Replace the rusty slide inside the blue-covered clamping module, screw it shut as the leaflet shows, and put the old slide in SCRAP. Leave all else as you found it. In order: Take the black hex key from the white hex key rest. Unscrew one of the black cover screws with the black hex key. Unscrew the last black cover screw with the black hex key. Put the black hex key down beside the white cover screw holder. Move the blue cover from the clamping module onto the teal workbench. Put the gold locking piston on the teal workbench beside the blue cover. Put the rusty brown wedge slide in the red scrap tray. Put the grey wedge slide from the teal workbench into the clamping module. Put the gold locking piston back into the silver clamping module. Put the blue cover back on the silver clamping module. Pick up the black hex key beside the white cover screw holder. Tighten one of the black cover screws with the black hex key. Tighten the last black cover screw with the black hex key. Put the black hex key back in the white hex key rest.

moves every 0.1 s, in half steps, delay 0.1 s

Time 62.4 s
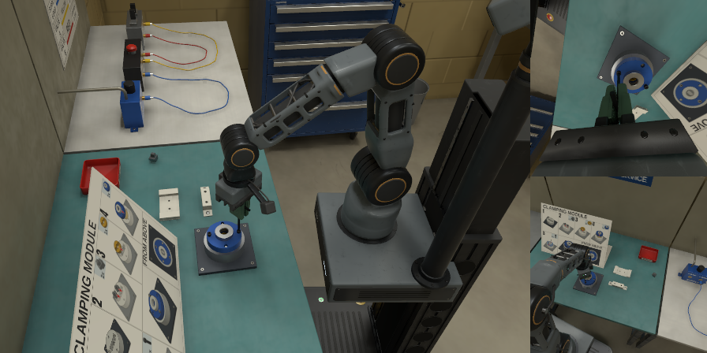C543 R493693425499600500427500432005e564600443

R500500500500618500500
R500500500500620500500
R500500500500620500500
R498500500500612500500
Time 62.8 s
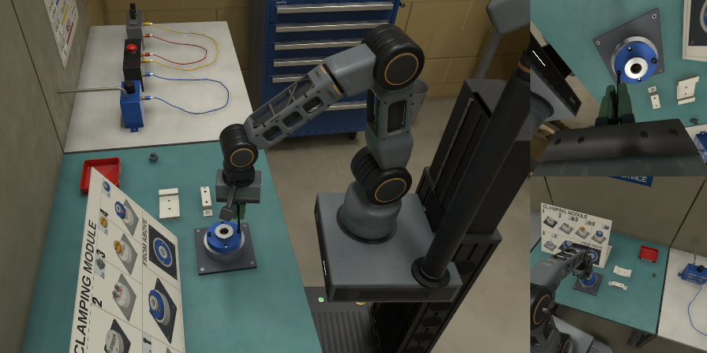C543 R493693425500600500401500512005e564600443

R498506500502572500500
R500514500
R502512500500504502500
R500504500
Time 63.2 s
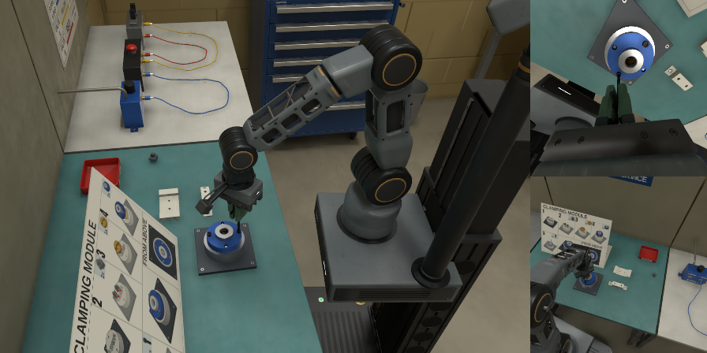C543 R493694425500600500415500553005e563600442

R500502500500500500500
hold
R500502500500492500500
R500502500500450500500
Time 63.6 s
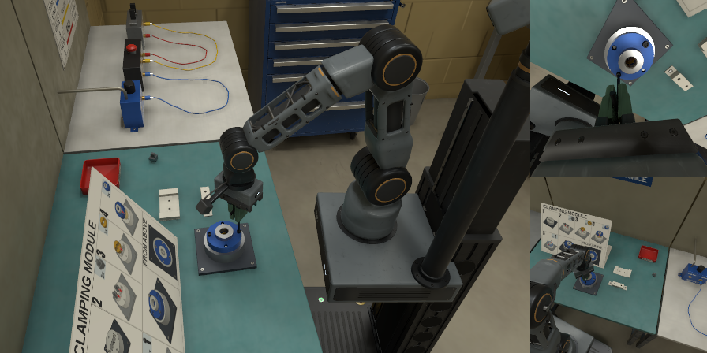C543 R493694425499600500415499552005e563600442

R500502500500406500500
R500502500500384500500
R500502500500380500500
R500502500500380498500
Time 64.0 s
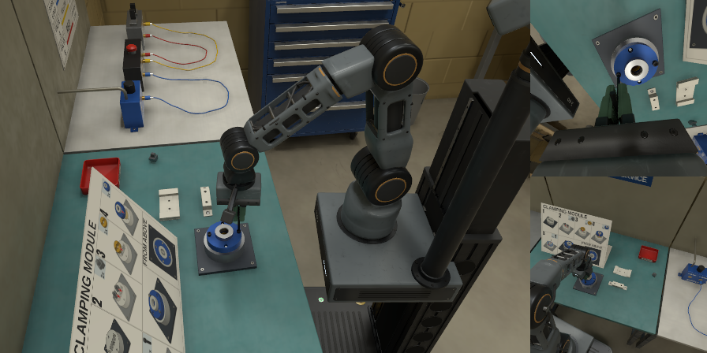C543 R493694425499600500401499488005e563600442

R500502500500380498500
R500502500500378500500
R500502500498380500500
R500502502500380500500
